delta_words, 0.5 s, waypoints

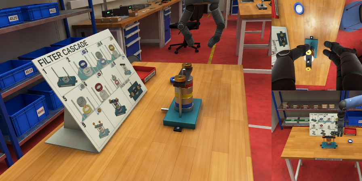R 204 187 782, 1 100 0, 94 -1 -35, 43, tips 0 -34 176, 15 32 178, -15 32 178. Base. Camera 1254, -4 41 91, 100 9 0

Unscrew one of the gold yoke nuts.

R right 1 up 1 open 1t500500500i500500500m500500500 B562534501
